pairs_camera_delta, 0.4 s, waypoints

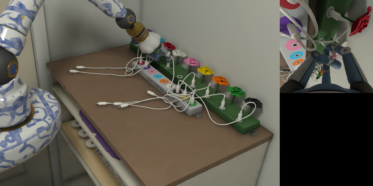R 105 -135 1420, 62 53 58, 73 -66 -18, 15, tips 0 29 102, 7 4 144, -8 4 145. Base. Camera 1585, 4 -83 -55

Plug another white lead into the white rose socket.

position x=+0 y=+0 z=+0 grip=+7 thumb thumb_x=+0 thumb_y=+0 thumb_z=+0 index index_x=-20 index_y=-8 index_z=-16 middle middle_x=+21 middle_y=-8 middle_z=-16 | base forward=+0 left=+0 turn_left=+0.0
